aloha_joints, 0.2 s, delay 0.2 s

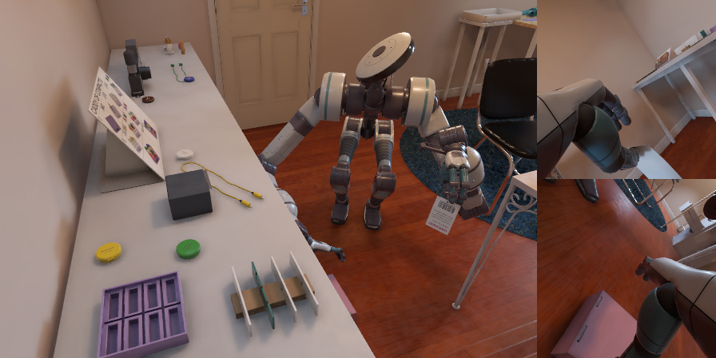R joints 64 41 -43 99 80 -69 -102, 636 -134 178, 26 17 -95, -56 83 0, 119, tips 21 -45 130, 30 160 130, 6 160 131. L joints 75 32 -3 141 15 -88 26, 772 266 753, 64 3 -77, -77 -3 -64, 44, tips 21 -26 153, 30 -90 154, 6 -90 154. Torso joints 17. Base. Camera 1784 -44 1448, -79 -23 -56, -26 96 -2
[1.315, 0.550, -0.061, 2.459, 0.263, -1.533, 0.459, 0.37, 0.021, -0.026, 0.153, 0.030, -0.090, 0.154, 0.006, -0.090, 0.154, 1.124, 0.717, -0.753, 1.733, 1.393, -1.201, -1.775, 1.00, 0.021, -0.045, 0.130, 0.030, 0.160, 0.130, 0.006, 0.160, 0.131, 0.017, 0.000, 0.000, 0.000]

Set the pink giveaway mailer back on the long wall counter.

[1.315, 0.550, -0.061, 2.459, 0.263, -1.533, 0.459, 0.36, 0.021, -0.026, 0.153, 0.030, -0.089, 0.154, 0.006, -0.089, 0.154, 1.123, 0.662, -0.784, 1.638, 1.319, -1.152, -1.811, 1.00, 0.022, -0.045, 0.130, 0.030, 0.160, 0.130, 0.006, 0.160, 0.131, 0.017, 0.000, 0.000, 0.000]
